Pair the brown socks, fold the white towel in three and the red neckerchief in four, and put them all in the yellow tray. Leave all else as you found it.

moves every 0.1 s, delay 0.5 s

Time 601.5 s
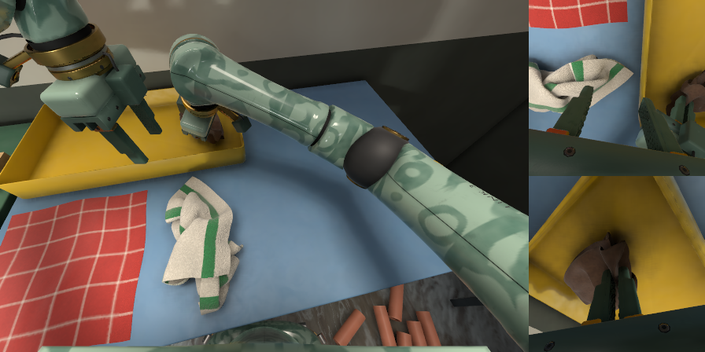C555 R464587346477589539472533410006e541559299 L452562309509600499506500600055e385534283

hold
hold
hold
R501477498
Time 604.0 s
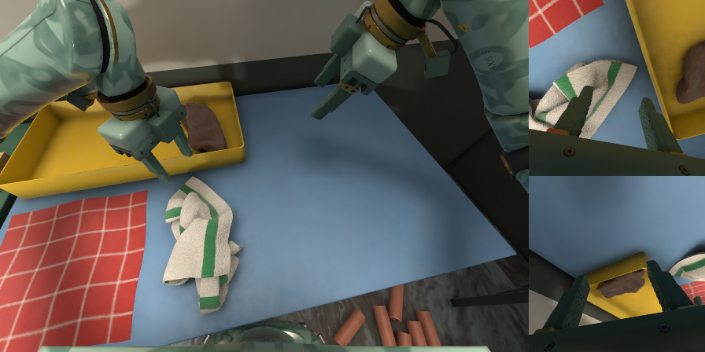C555 R526555332458588520483515403068e596551295 L459577310506600498543499590055e390548287

R521498498497494509500 L502506500
hold
R499499499 L499500499500500500500
hold
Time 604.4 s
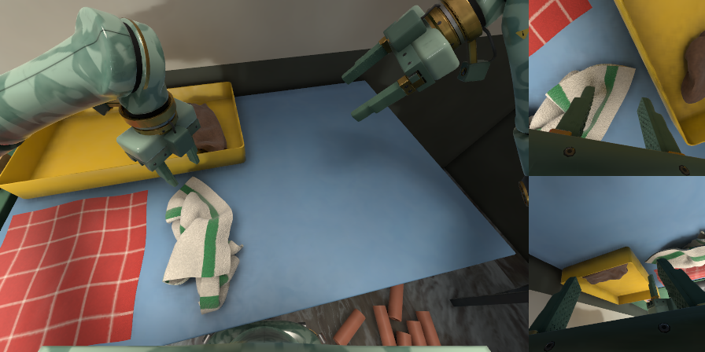C555 R540554331437578506496504400090e606559286 L460582311497600503552499585052e394548290

hold
hold
L498518501
L497536502
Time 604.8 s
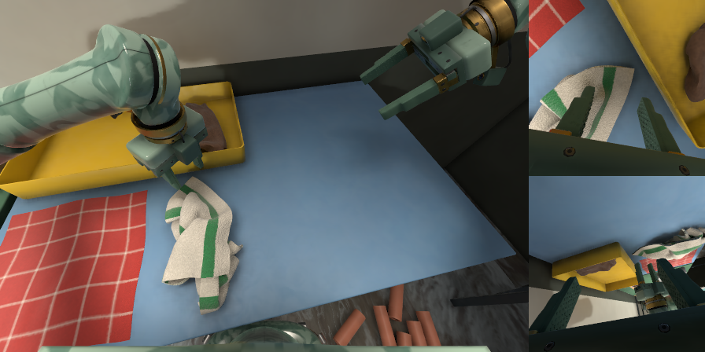C555 R547553330429570498503500400090e610561282 L461585311493600505556500583052e396548291

R500500500 L497538501
L498525500501500500487
L500513499
L500505499500500500483
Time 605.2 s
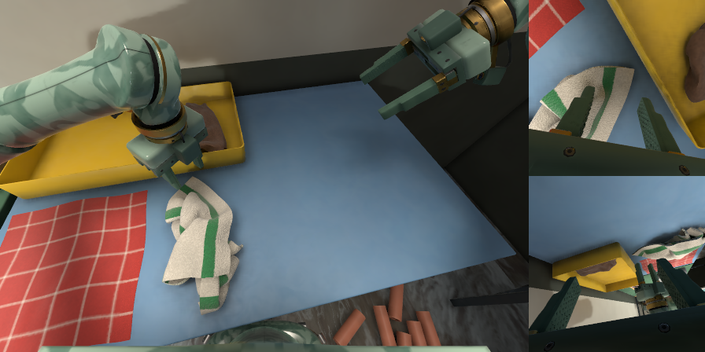C555 R547553330429571498503500400090e610561282 L461585311493600505557500582052e396548291

L500506500500500500500
L500506501501500500490
L500506501501500500490
L500507501501500499491
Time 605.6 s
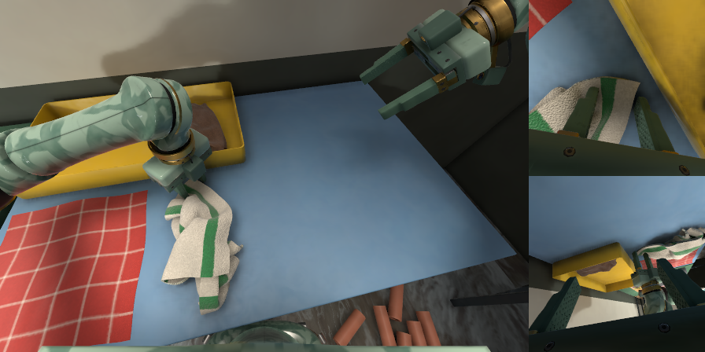C555 R547553330429571498503500400090e610561282 L460598311493600505557500582039e396560288

L500507501501500499491
L500508501501500500491
L500507501
L500506501501500500495
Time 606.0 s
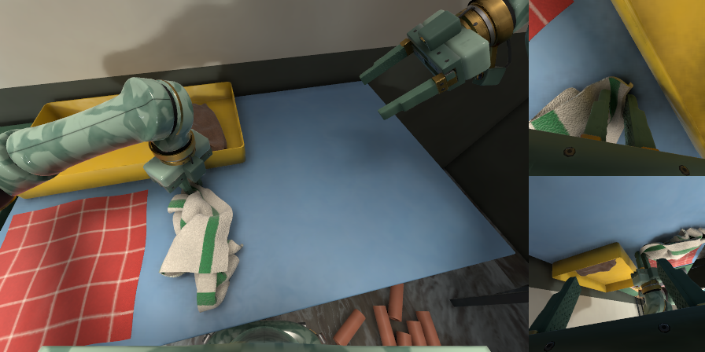C555 R547553331429571498503500400090e610561282 L460598312492600504557501582018e396560288

L500505501501500499495
L500504501
L500504501501499500500
hold
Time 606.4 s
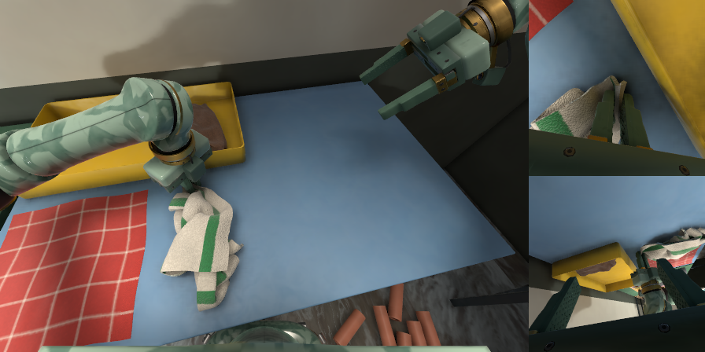C555 R547553331429571498503500400090e610561282 L460598312492600504557501582009e396560288

hold
hold
hold
R498500500 L504483501499499497500e500493503
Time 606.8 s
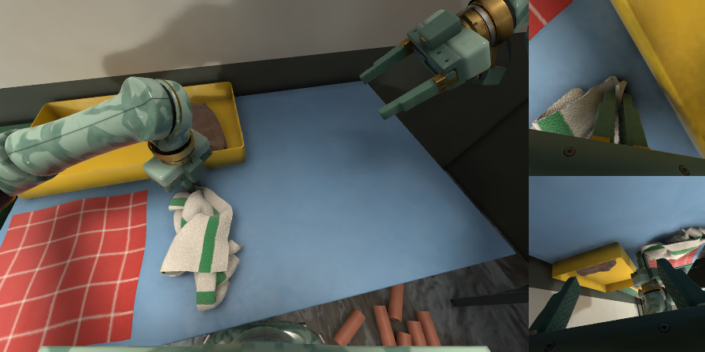C555 R547553330429571498503500400090e610561282 L460598311493600504557501582006e396560288

R496500500500499499500 L507462501497497493500e499478507
R496500500500499498500 L509448501496497492500e499467509
R496499499 L509446501495497492500e499464509
R496499499500500499500 L510446501495497492500e501465508
R496500499500500499500 L510447501495496492500
R496499499500500498500 L512447501495496491500
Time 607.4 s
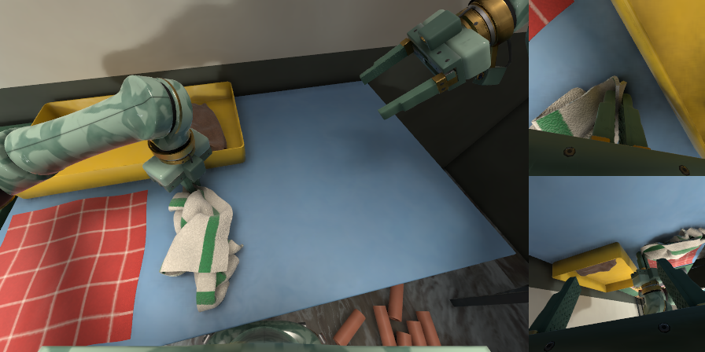C555 R547553330429571498503500400090e610561282 L460596311494600503556501583006e396558288

R496499499 L514448501495496491500
R495500500500500499500 L518449502495497491500
R495500500 L521451502495497491500e515474507
R495500499500500501500 L524454502496497489500e515483507
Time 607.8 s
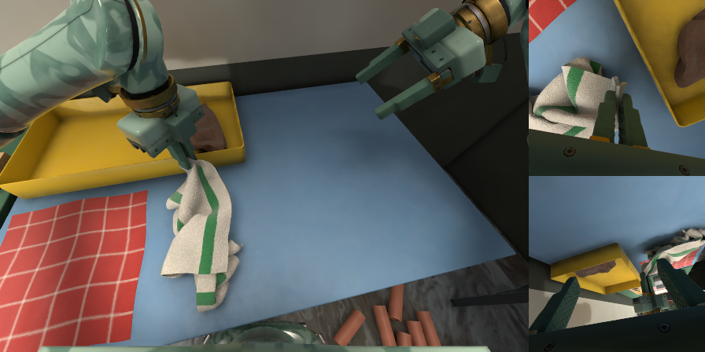C555 R545553330431572497504500400090e609560283 L464574312506600497552500585006e396544292

R495499499500501503500 L525457503497497486500
R495500499500501505500 L526460503497497483500
R495500499500500506500 L528462503497497482500
R495500499500500507500 L531464503498498483500
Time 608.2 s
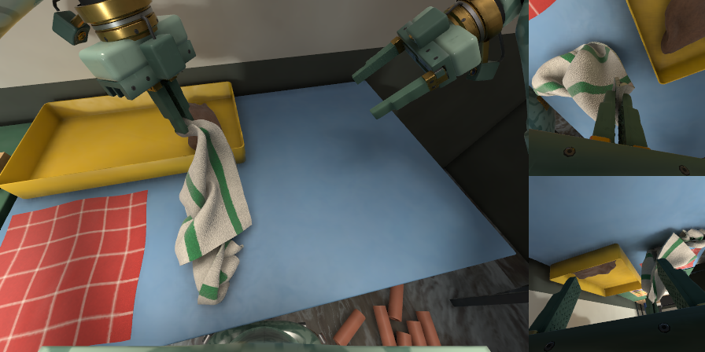C555 R543553330432574497504500400090e608559284 L470552313518598491548500588006e398530294

R495500499500500506500 L533465504498498483500
R495499499500500506500 L535467504498497482500
R495499499500500506500 L533470503498497483500
R497499499500500504500 L521481502499498489500
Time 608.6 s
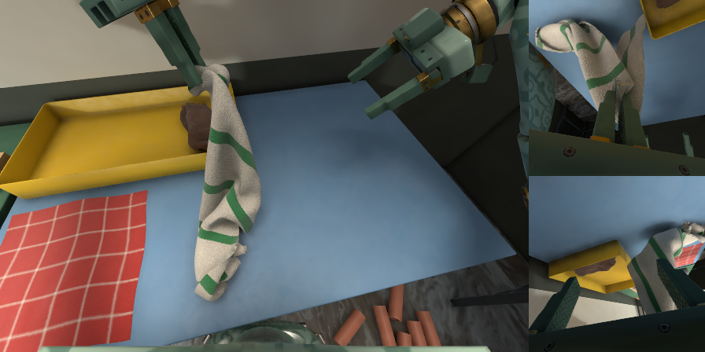C555 R541553330430571498503500400090e607561284 L481533314537592486544496590006e405524296

L508492500
L500499499500500499500
L499500499
hold
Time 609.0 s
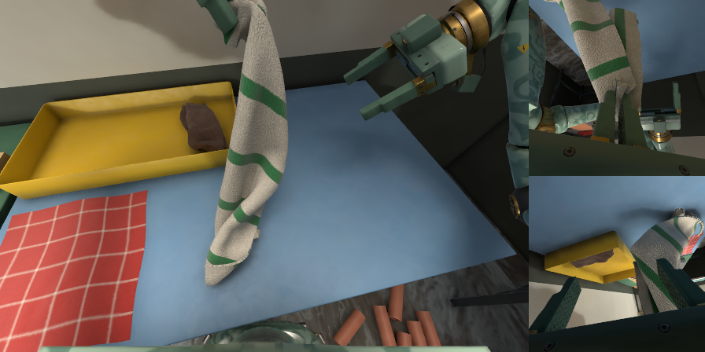C555 R539553330424564498503500400090e605565283 L494519315558580485539489591006e412524300

hold
hold
hold
hold
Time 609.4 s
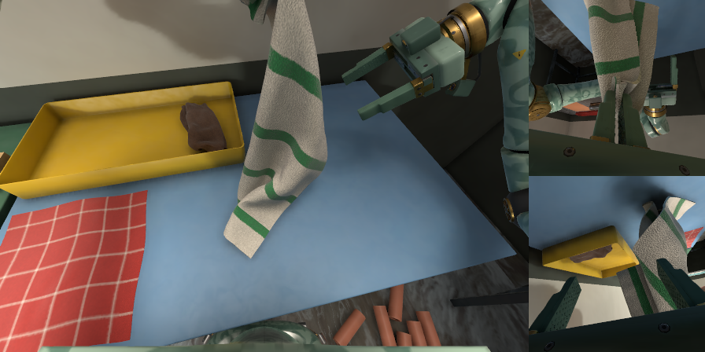C555 R538553330421562498503500400090e605567283 L500514316566574484537486592006e416524301

hold
hold
hold
hold
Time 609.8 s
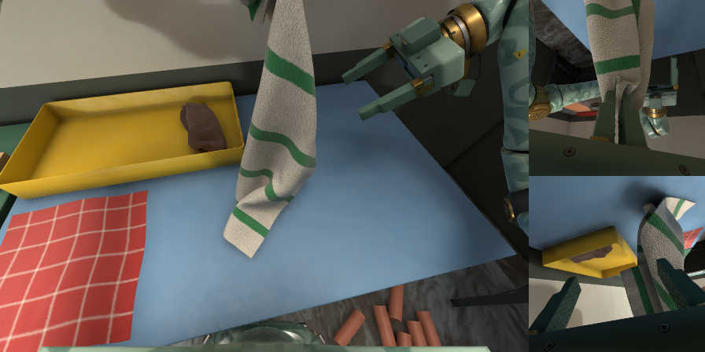C555 R538553330421562498503500400090e605567283 L500514316566574484537486592006e416524301

hold
hold
hold
hold
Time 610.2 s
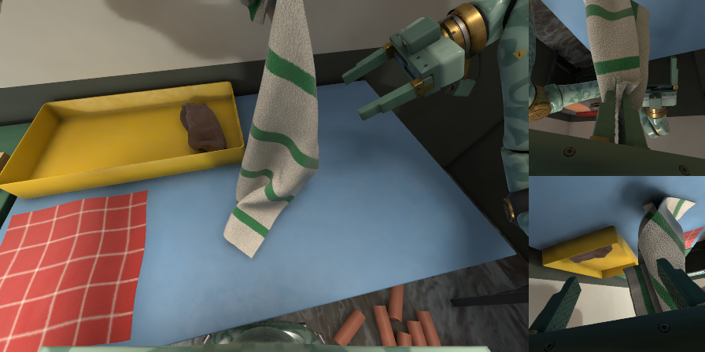C555 R538553330421562498503500400090e605567283 L500514316566574484537486592006e416524301

hold
hold
hold
hold
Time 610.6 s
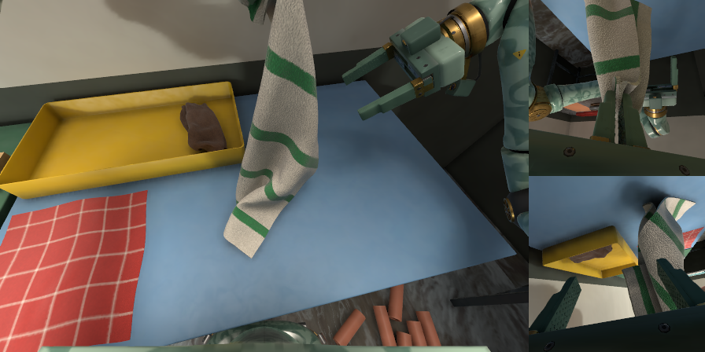C555 R538553330421562498503500400090e605567283 L500514316566574484537486592006e416524301

hold
hold
hold
hold
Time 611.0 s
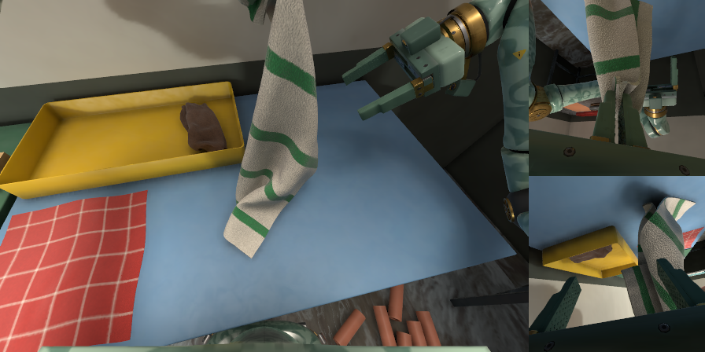C555 R538553330421562498503500400090e605567283 L500514316566574484537486592006e416524301

hold
hold
hold
hold
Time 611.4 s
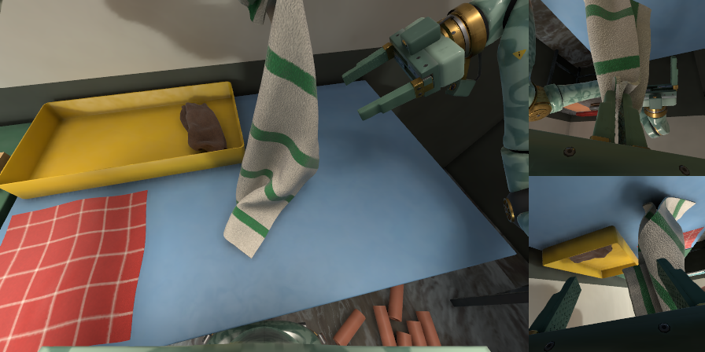C555 R538553330421562498503500400090e605567283 L500514316566574484537486592006e416524301

hold
hold
L501504494500505500500
L502508488500511500500e507510503
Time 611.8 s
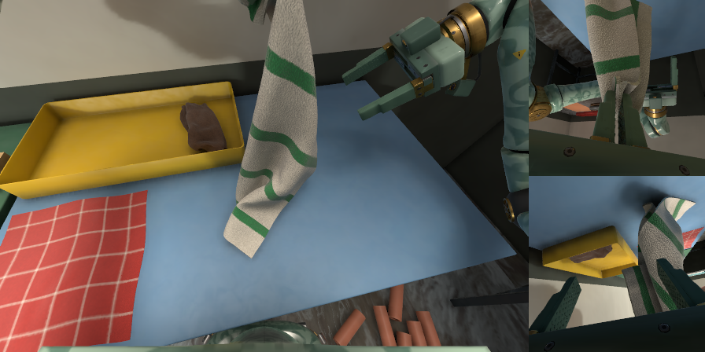C555 R538553330421562498503500400090e605567283 L500514316566574484537486592006e416524301

L503510486500514500500
L503510486500514500500
L503511485500514500500
L502510486500513500500
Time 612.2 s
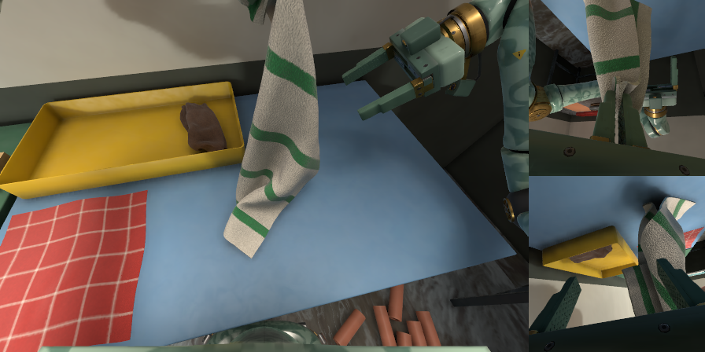C555 R538553330421562498503500400090e605567283 L500514316566574484537486592006e416524301

L501506491500509500500
hold
hold
hold
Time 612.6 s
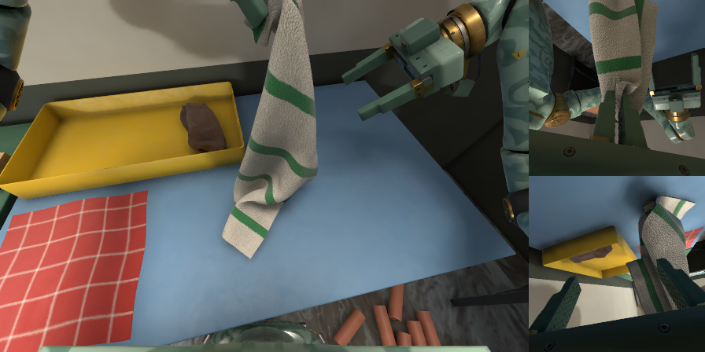C555 R538553330421562498503500400090e605567283 L501518312563574475551486585006e419528302

L500500499
hold
hold
hold
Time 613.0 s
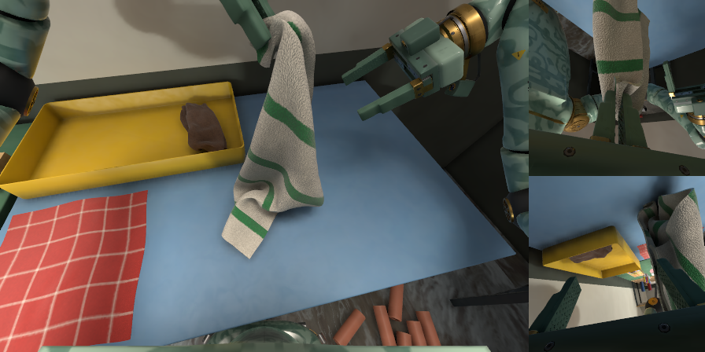C555 R538553330421562498503500400090e605567283 L501521307558574465563486577006e420530303

hold
hold
hold
L500499499
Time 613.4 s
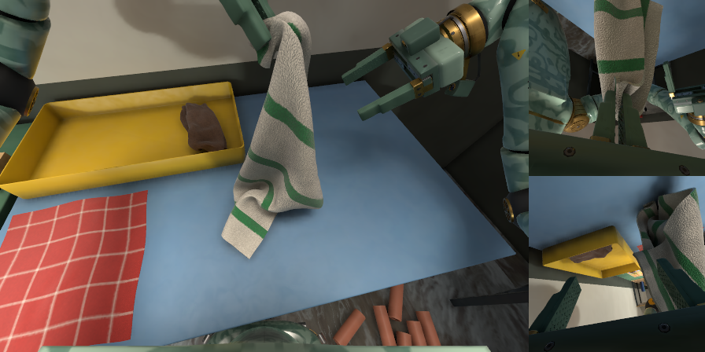C555 R538553330421562498503500400090e605567283 L502521307558574466563486577006e420530303

hold
hold
hold
hold
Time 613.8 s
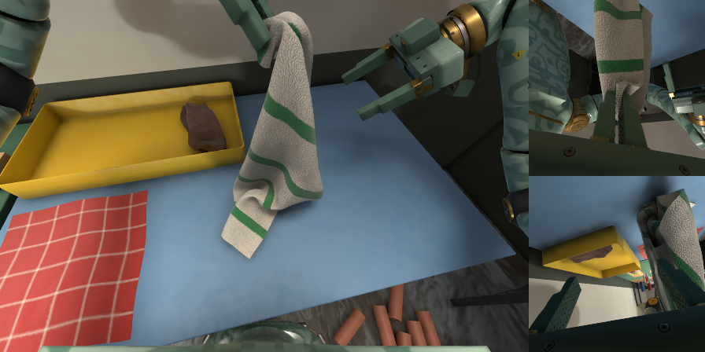C555 R538553330421562498503500400090e605567283 L502521307558574466563486577006e420530303

hold
hold
hold
hold
